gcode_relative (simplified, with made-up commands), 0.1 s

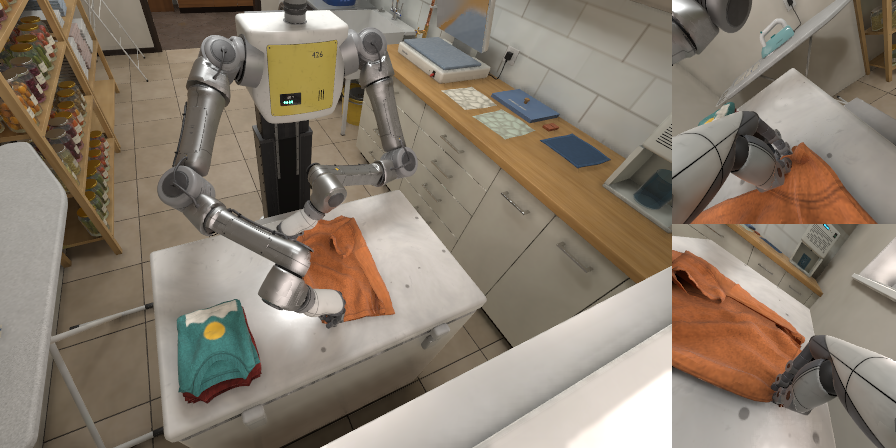R 718 -156 27, 1 3 -100, 22 98 3, 0, tips 17 42 135, 26 52 135, 7 52 135, -11 51 132. L 458 -167 28, 0 -4 -100, -6 100 -4, 0, tips 20 -54 128, 26 -65 136, 5 -59 134, -11 -57 131. Base. Camera 1050 -355 829, -58 33 -74, 41 91 9

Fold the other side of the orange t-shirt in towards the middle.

T1 G91 G1 X0.1 Y0.4 Z1.7 A-0.4 B0.3 C0.3 S0.0
T2 G91 G1 X0.7 Y1.7 Z5.2 A-0.2 B0.0 C-0.2 S0.0
